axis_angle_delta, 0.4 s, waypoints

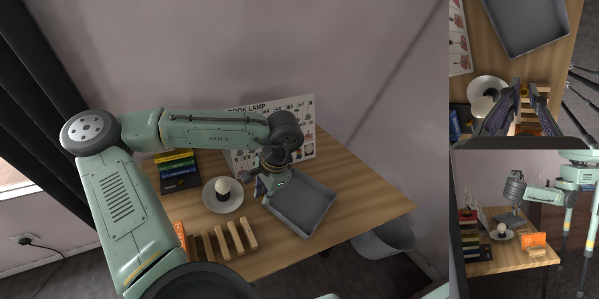R 460 -234 153, 0 0 -100, -100 -3 0, 16. Base. Head -20 44. Camera 233 -28 623, 68 -24 -70, -33 -94 0

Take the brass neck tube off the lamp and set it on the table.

position: -0.5 -0.5 -9.5; rotation: 0.01 0.01 -1.00 1.5; gripper: 1.1
base: 0.0 0.0 0.0
head: 0.0 -0.1
